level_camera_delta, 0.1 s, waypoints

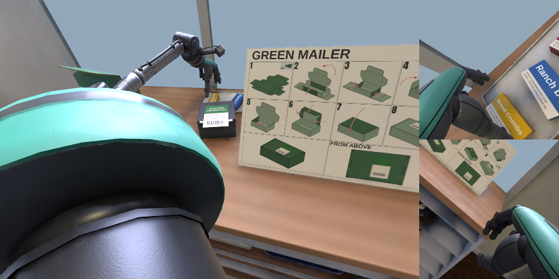R 415 326 -111, 5 94 33, 12 -33 94, 31, tips 15 24 125, 24 70 125, 6 70 125, -10 40 66, -21 39 60. L -34 357 716, -1 100 -1, -42 -1 -91, 96, tips 21 10 124, 24 -106 124, 6 -107 126, -10 -40 68, -21 -39 62. Base. Head 62 38. Camera 424, -8 66 75, 99 12 0

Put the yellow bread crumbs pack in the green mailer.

R500501500500500500501t500500500i500501500r500500500l500500500 L496506492500486500500t494499500i500503501m500503500r500500499l500500498 B500500500 E496500
